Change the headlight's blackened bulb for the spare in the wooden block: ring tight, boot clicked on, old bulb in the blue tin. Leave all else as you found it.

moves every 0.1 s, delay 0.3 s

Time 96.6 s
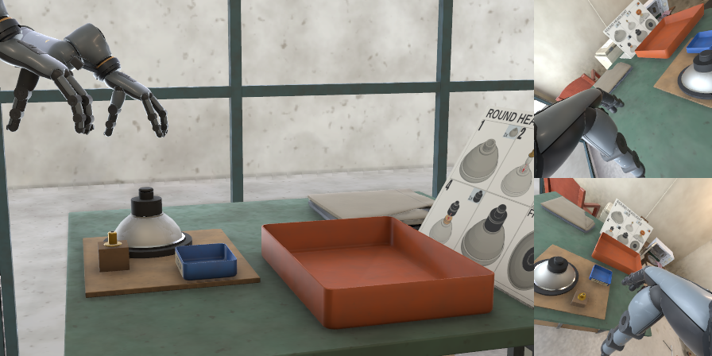C510 R415527540500600501600500493096t517487622i529606624m506607625r482607621e348528477 L425543659501600500400501507096t517513622i529394623m506393625r482393621e329492718

hold
B502500506
B506500521
R501500501 B511500540
L501501502 B515501553
B517501556
R501500502 L500501502 B515501550
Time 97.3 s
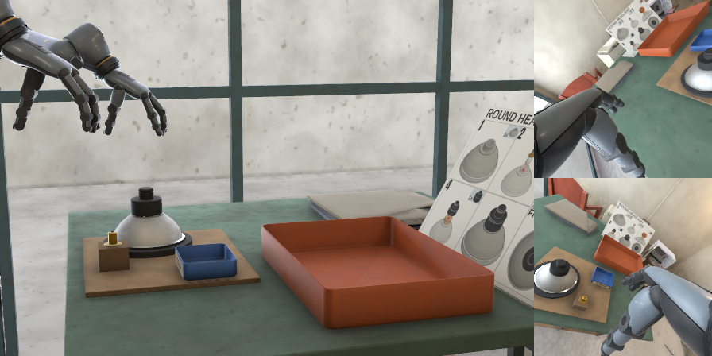C510 R417527542501600501600499495096t517487622i529606624m506607625r482607621e351528478 L425543661501600500400501505096t517513622i529394623m506393625r482393621e327492719

B511500534
R498499498 B505500515
R498499496 L499498497
hold
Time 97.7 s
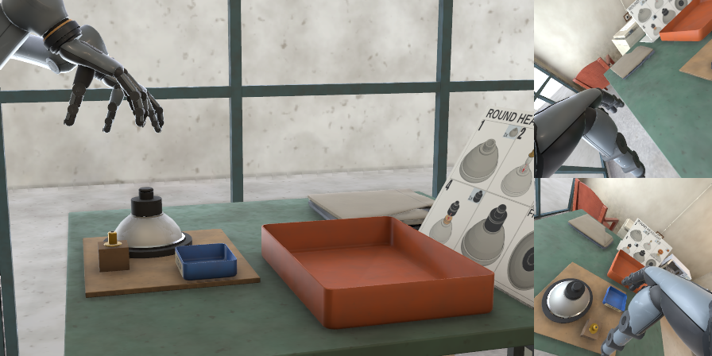C510 R433527565500600500599500513096t517487622i529606623m506607625r482607621e377528489 L419543684501600499401501487096t517513622i529394623m506393625r482393621e314492722

R499500499
hold
hold
hold
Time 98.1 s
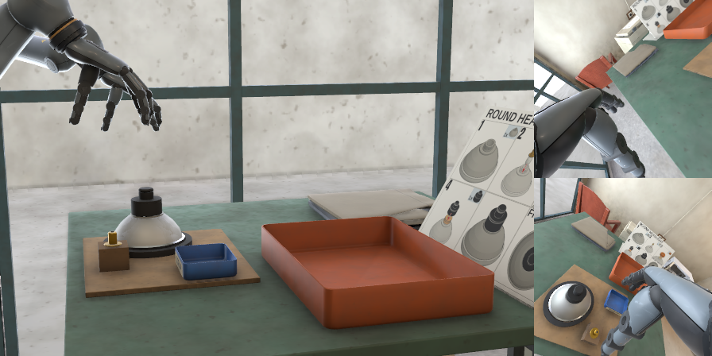C510 R433527566500600501599500514096t517487622i529606623m506607625r482607621e381528491 L418543684501600500401501486096t517513622i529394623m506393625r482393621e312492723

hold
hold
Rr501494501
Rr503467498
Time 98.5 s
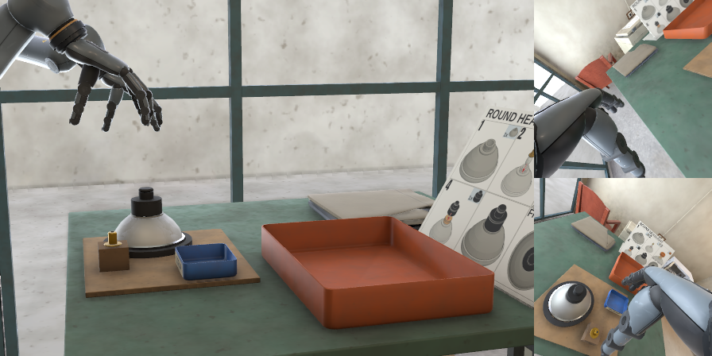C510 R433527566500600501599500514096t517487622i529606623m506607625r482607621e380528491 L419543685501600500401501486096t517513622i529394623m506393625r482393621e312492723

Rr505439475
Rr504445454
Rr502469451
Rr500492473
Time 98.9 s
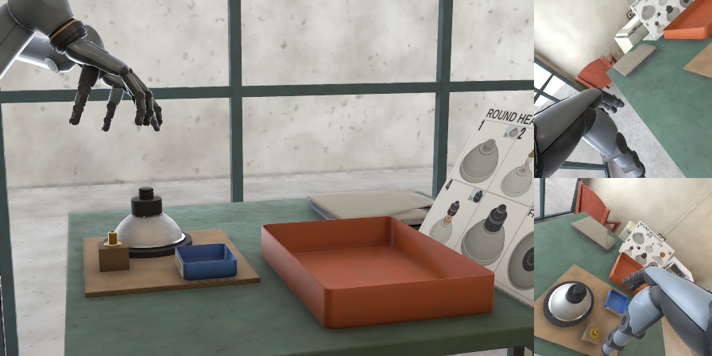C510 R433527566500600501599500514096t517487622i529606623m506607625r484585622e380528491 L419543685501600500401501486096t517513622i529394623m506393625r482393621e312492723

Rr500498491
Rr500500495
Lt500499500i501490495m500502500r499485494
Lr498483492
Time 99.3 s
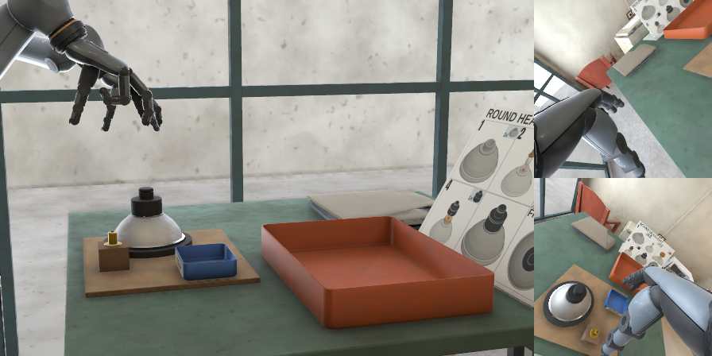C510 R433527566500600501599500514096t517487622i529606623m506607625r487540571e380528491 L419543685501600500401501486096t517513622i529394623m506393625r482393621e312492723

Li501491495m500502500r498483491
Li501492496r498484489
Li501492496r498485489
Lr499486489
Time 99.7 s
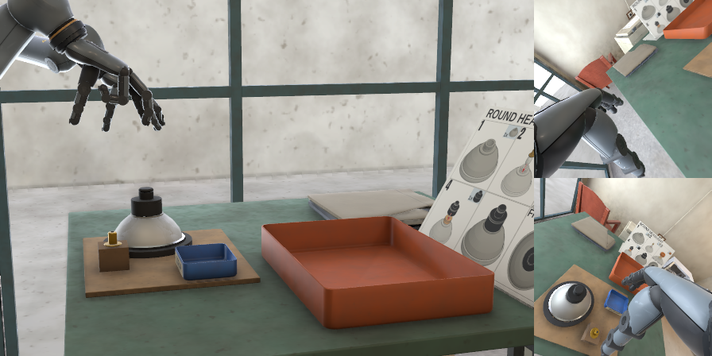C510 R433527566500600501599500514096t517487622i529606623m506607625r487540567e380528491 L419543685501600500401501486096t517512622i530389621m506395625r481379615e312492723

Lr499491492
Lr499494494
hold
Lr500498498
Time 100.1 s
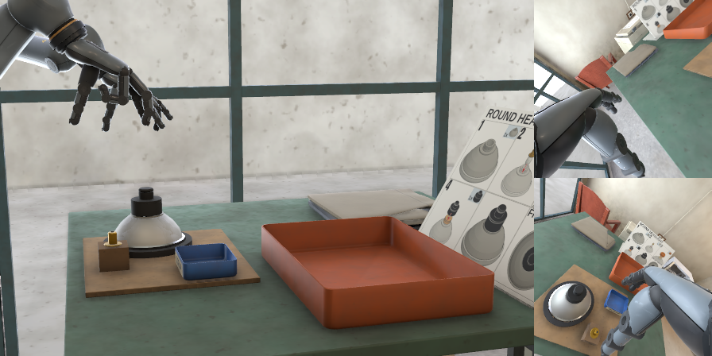C510 R433527566500600501599500514096t517487622i529606623m506607625r487540567e380528491 L419543685501600500401501486096t517512622i530381617m506395625r479360602e312492723

hold
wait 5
Le501504502
hold
hold
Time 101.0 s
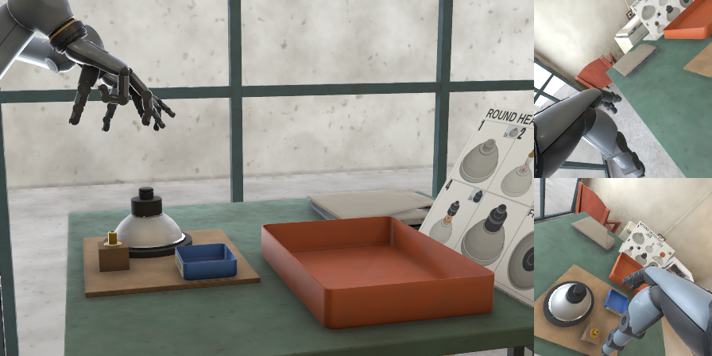C510 R433527566500600501599500514096t517487622i529606623m506607625r487540567e380528491 L419543685501600500401501486096t517512622i531380617m506395625r478356597e312492723

Le501506503
Le503510504
Le503513505
Le504517505
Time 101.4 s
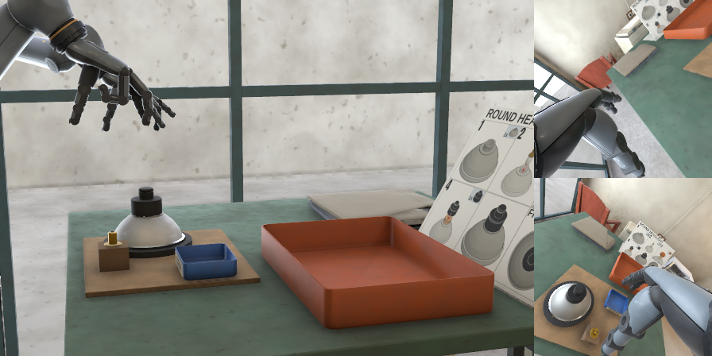C510 R433527566500600501599500514096t517487622i529606623m506607625r487540567e380529491 L419543685501600500401501486096t517512622i531380617m506395625r478356597e312493723

Le504525507
Le507532507
R502503504t500505501i500496501m500495500e501495500 L501502493497500499500e509532505
R505511513500502500500t500510502i499490501m500489500e504489501 L505506478490500498500e510525504
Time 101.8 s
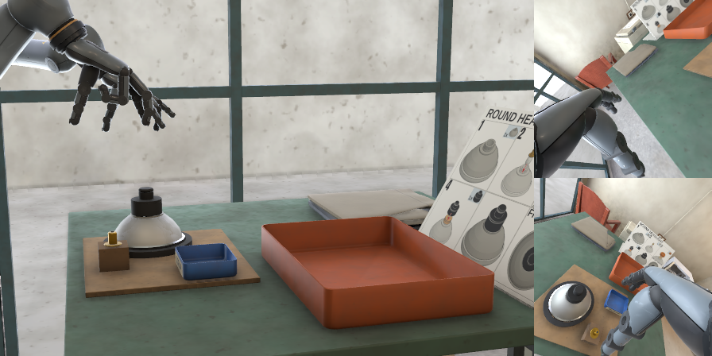C510 R433527566500600501599500514096t517487622i529606623m506607625r487540567e380528491 L419543685501600500401501486096t517512622i531380617m506395625r478356597e313499725

R509518522500503500500t500513502i499489501m500488500e511493508 L509510464483500496500
R513523528500504500500t500512501i499488500m500488500 L512514453477499495500
R515527532500504500500i499489500m500488500 L514517446473499494500
R515529534500504500500i499489500m500488500 L514517443472500493500e517558492
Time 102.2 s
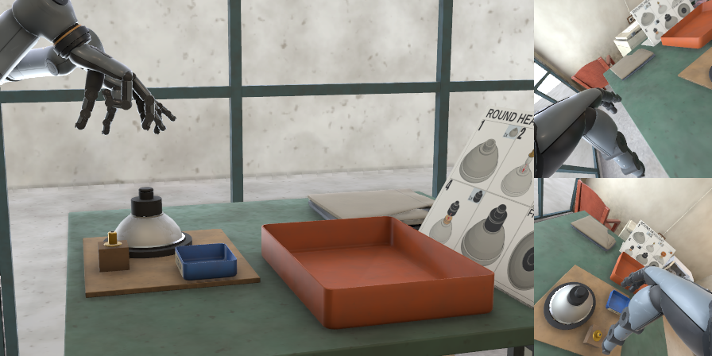C510 R434530570500600500599500512090t517493623i528598625m506599625r487540567e381526491 L420544678503599490401502486096t517512622i531380617m506395625r478356597e317512728

R512529531500504500500i500495500m500494500 L513517442472500493500
R509528524500504499500t500502498i500495500m500495500 L513519441472499494500
R507526516501503499500t500508499m500497500 L514521441471499494500
R504521509501502499500t500501500i500498500m500498500 L514523442471499493500
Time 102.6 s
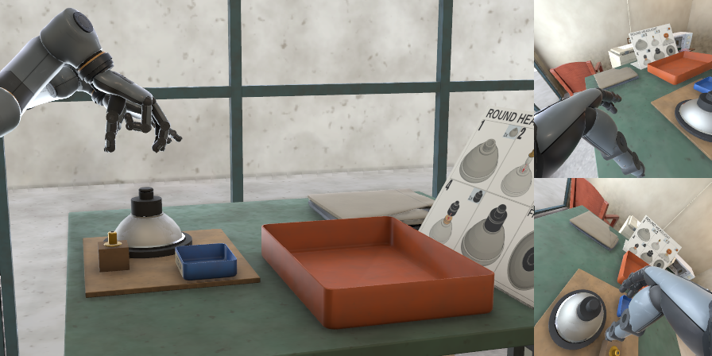C510 R440542584499600500600501506064t517504625i527585625m506585625r487540567e390529500 L427551653512587453401505485096t517512622i531380617m506395625r478356597e324530726

R501514504t500515499i499491499m500491498r500500498 L512526445473499494500
R500506501t500503500i500499500m500499500r500500499 L510528451476499494500
Rt500504500r500500501 L509526459482499496500
R500500500r500500501 L507521470491499498500
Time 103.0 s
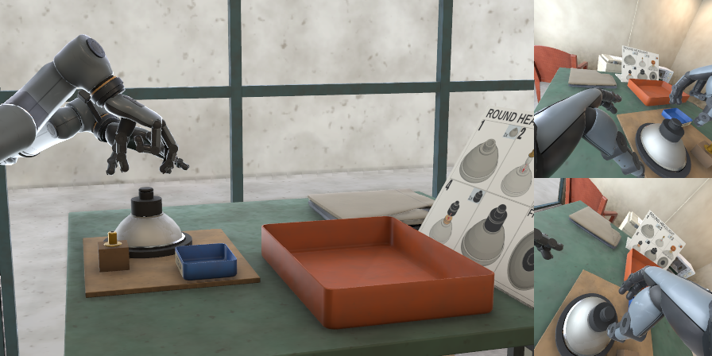C510 R443552591500600500600500502057t517508624i527581625m506581625r487540567e393533506 L433559627519559422402507482096t517512622i531380617m506395625r478356597e330558714

L504514482
hold
L500501499
hold
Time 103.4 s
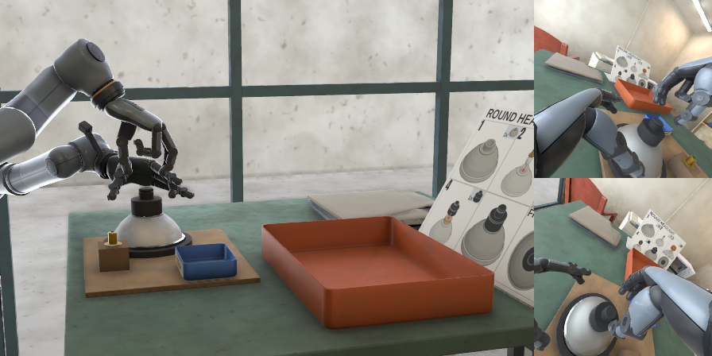C510 R443553591500600500600500502051t517513624i527580625m506580625r487540567e393534506 L437568610522541411402508480096t517512622i531380617m506395625r478356597e330576696

hold
R500509500500501501500t500506500i500495500m500495500 L505503484
R499518501 L509506467
R499522500i500495500m500495500 L510508460
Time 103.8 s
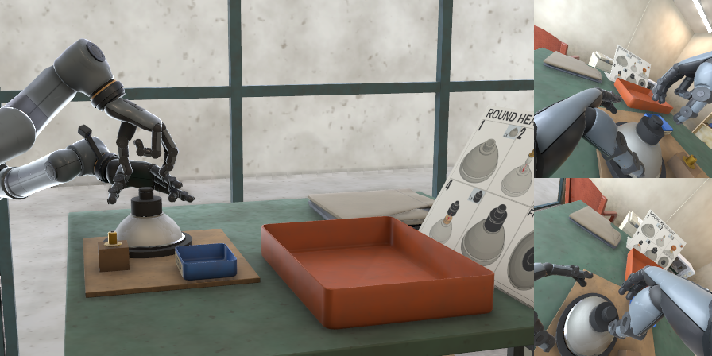C510 R443553591500600500600500502051t517513624i527580625m506580625r487540567e393534506 L437569609522541411402508479096t517512622i531380617m506395625r478356597e330578693

R499520500t500504500i499495500m500495500 L509511463500499500500
R499514500t500504500i499495500m500495500 L506516474
R500509501t500504500i499495500m500495500 L503520486e499505487
Rt500504500i499494500m500495500 L501519496
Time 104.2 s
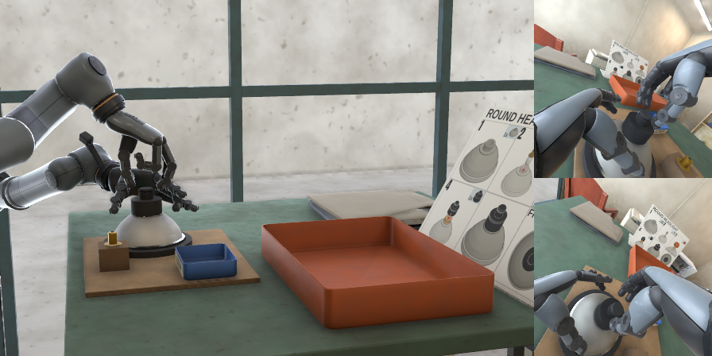C510 R442561591499600500600501501040t517519624i526575625m506575625r487540567e392537506 L441572596522541411402508479096t517512622i531380617m506395625r478356597e334582683

Rt500505500i499494500m500495500 L500516499t500498501m500502500
Rt500505500i499494500m500495500 L500512501t499495502m500507501
Rt500505500i499494500m500495500 Lt498495502m500513502
Rt500505500i500499500m500495500 Lt497494502
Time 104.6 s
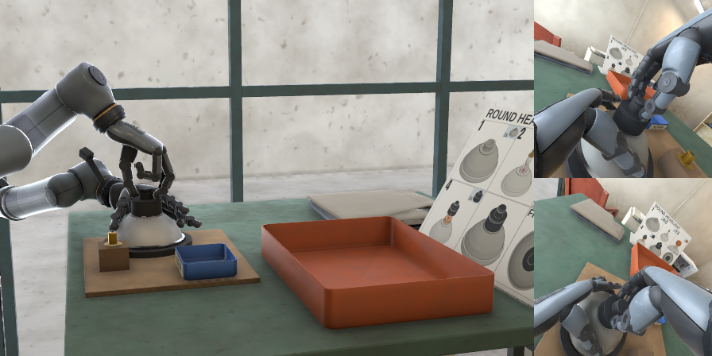C510 R442564591500600500600500501029t517523624i525568625m506569625r487540567e391539506 L443578590523540411403509479096t519515621i531380617m506391624r478356597e335585676

Rt500501499i500497499m500499499 Lt497493502m500514502
R500501500t501513496i499492497m500495497r500500499 L500507501t497490503m500514502
Rt502522493i499487496m500491496r500500497
Rt502523492i499487496m500490496
Rt502522493i499487496r500500497
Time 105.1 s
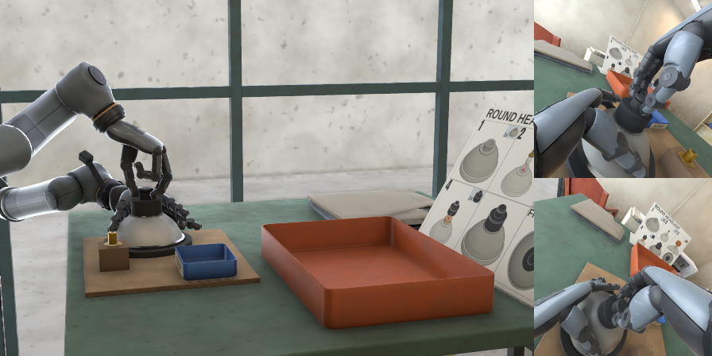C510 R442564591500600500600500501022t517527624i525565625m506564625r487540567e391539506 L443579590523540411403509479096t521516621i531380617m506390623r478356597e335585675

R501499500r500500497
R501496500r500500497
R501493500r500500497
R500490500t503525491i499485495m500489495r500500497
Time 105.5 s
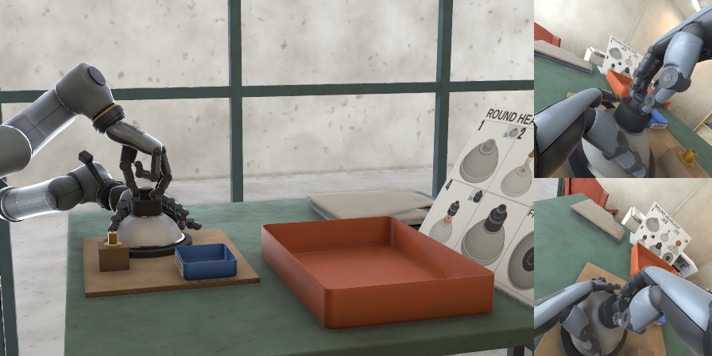C510 R442564591500600500600500501018t517529623i525564625m506563624r487540564e391539506 L443579590523540411403510479096t521516621i531380617m506390623r478356597e334585675

R500490500t503521493i499487496m500491496
R501485500r500501497
R501480500
R500478500e506488503
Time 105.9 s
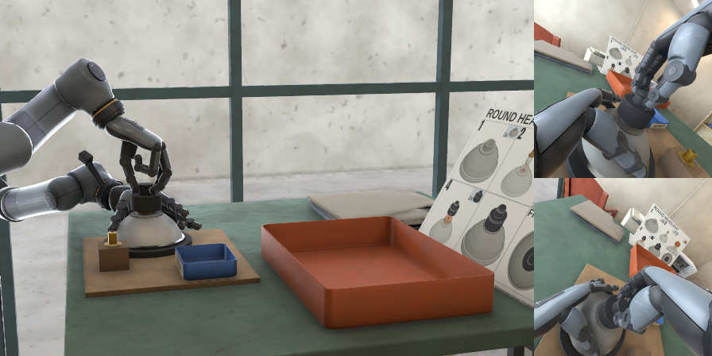C510 R442562591500600500600500501018t516529623i525564625m506563624r487540560e391538506 L443579590523540411403510479096t521515621i531380617m506390623r478356597e334585675

R500481500r500501499
R501487500
R501494500
hold
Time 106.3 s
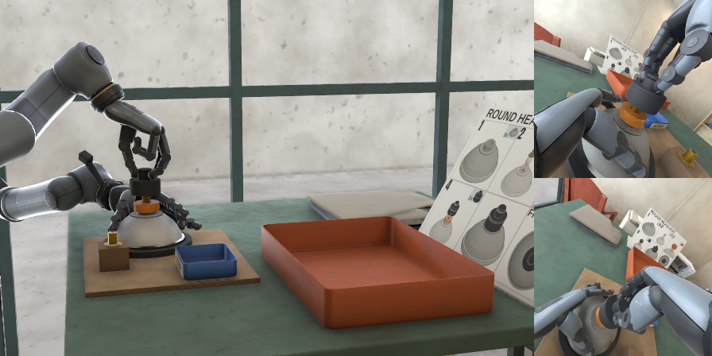C510 R442554591500600500600500501018t516529623i525564625m506563624r487541557e393535507 L443579590523540411403510479096t521516621i531380617m506390623r478356597e334585675

R501500500
hold
hold
hold
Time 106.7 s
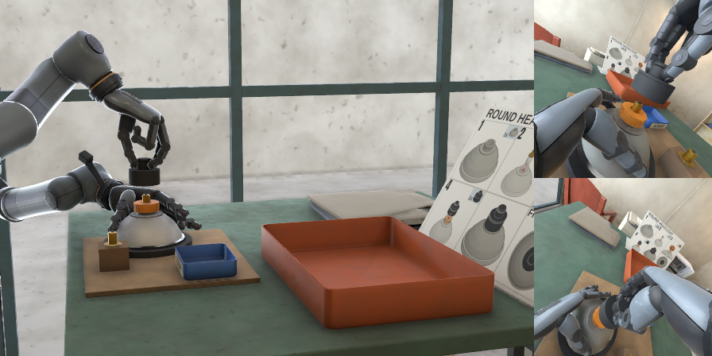C510 R442550591500600500600500501018t516529623i525564625m506563624r487542557e394533507 L443579590523540411403510479096t521516621i531380617m506390623r478356597e335585675

hold
R502501500
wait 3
R516500494500501500500
R533500489500502500500
R546501485500503500500
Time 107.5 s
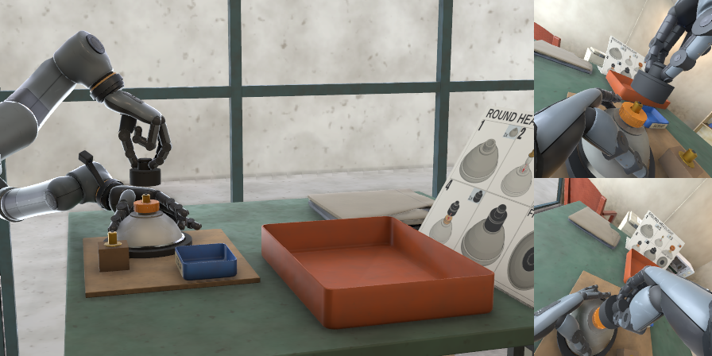C510 R442550591500600500600500501018t516529623i525564625m506563624r487542557e394533507 L443579590523540411403510479096t521516621i531380617m506390623r478356597e335585675

R551503483500503500500t505524491i499485495m500489496r500501500
R551511483501503499500t505527490i499484494m500488495
R546521484501503499500t505530488i499482493m500486494e503501505
R532533489500504499500e500506503
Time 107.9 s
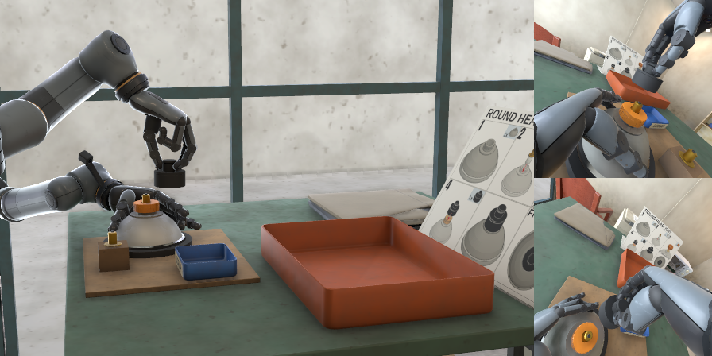C510 R457550586499600499600501498018t516529623i525564625m506563624r487542556e395532508 L443579590523540411403510479096t521515621i531380617m506390623r478356597e335585675

R517540494500503499500m500487494
R507541498500503499500
R503537499
R501530500500501499500t504527490i499484495m500488495
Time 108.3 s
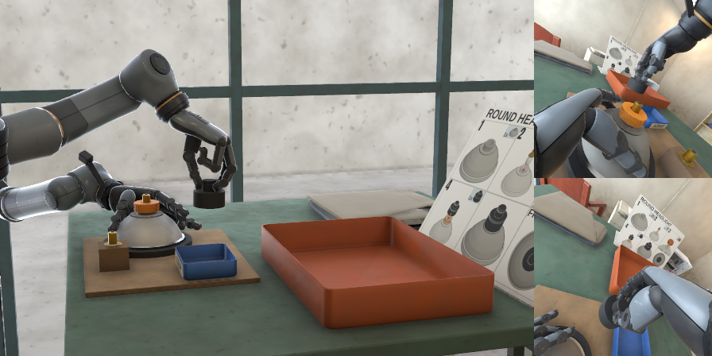C510 R474561581499600500600501493018t517529623i525564625m506563624r486543556e396532511 L443579590523540411403510479096t521516621i531380617m506390623r478356597e334585675

R500524499t503521493i499487496m500491497
R500518500500501500500
R501513500
R501507500
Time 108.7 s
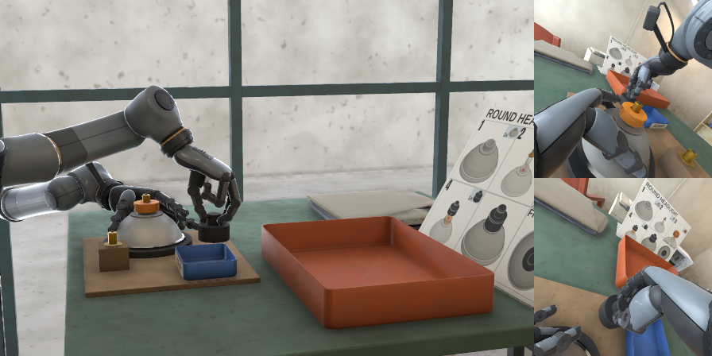C510 R475576581500600500600500491018t517529623i525564625m506563624r486543556e394539511 L443579590523540411403510479096t521515621i531380617m506390623r478356597e334585675

hold
hold
hold
R501500500500501500500t501511497i499493498m500495498
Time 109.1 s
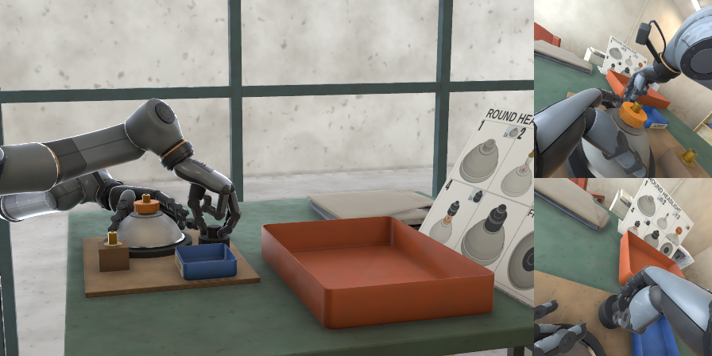C510 R474580581500600500600500490018t518529623i525564625m506563624r486543556e393541511 L443579590523540411403510479096t521515621i531380617m506390623r478356597e334585675

R501500500500502500500t500501500i500499500m500499500
R501500500500502500500t500499500i500501500m500501500
R501499500500502500500t500499500i500502500m500502500
R501493501t500499500i500502500m500502500
R500484501500502500500t500498500i500503500m500503500
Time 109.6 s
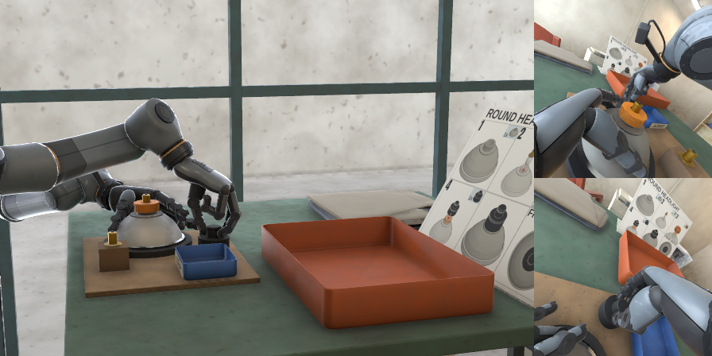C510 R474580581500600500599500488021t517528624i525565625m506564625r486543556e393542512 L443579590523540411403510479096t521515621i531380617m506390623r478356597e334585675

R500469500500511500500t500492500i501509500m500509500r500498504
R498458501500521500500t500487500i501513500m500514500r500497506e514484515
R488455505500526501500t500483500i501516500m500517500r500498507
R475459509500529501500t500483500i501515500m500516500r500499506
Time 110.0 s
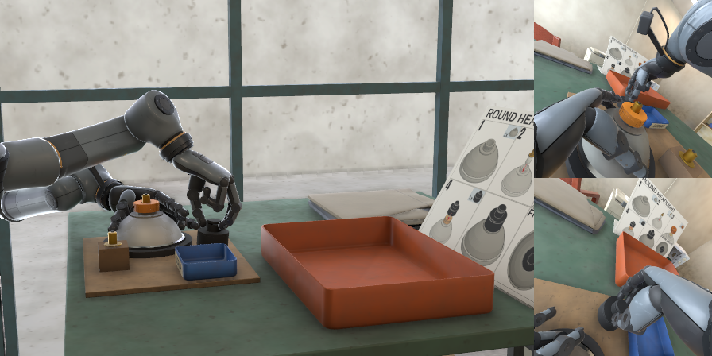C510 R474575581500600500599500484026t517526624i525568625m506567625r486543557e394541512 L443579590523540411403510479096t521515621i531380617m506390623r478356597e334585675

R462475514499529501500t500489500r500500504e513482517
R453491519499528501500e513450504
R451501518499527501500r500500501e511428501
R454504513499526501500r500500501e507432508 Le499500500
